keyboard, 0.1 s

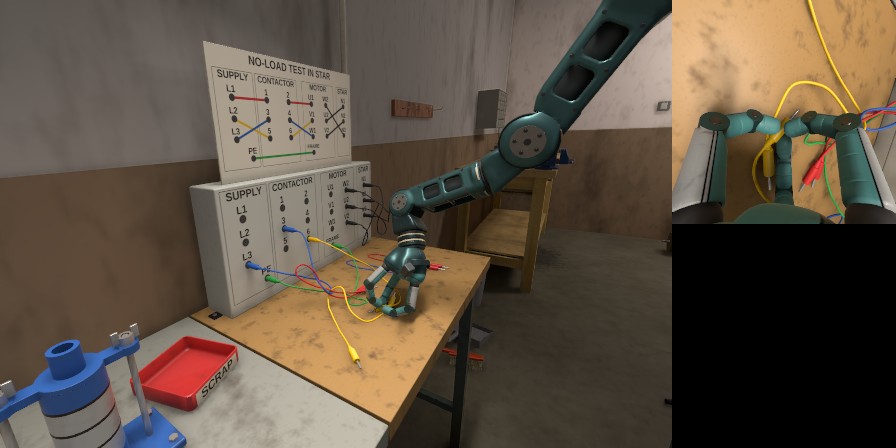R 82 376 620, -52 85 -13, -63 -27 73, 9, tips 0 -14 136, 8 5 134, -13 8 136. Base. Camera 381, -1 27 96, 100 4 0

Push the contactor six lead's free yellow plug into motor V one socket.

> r1 x9 thumb 0 1 0 index -1 -1 -1 middle 1 -1 -1
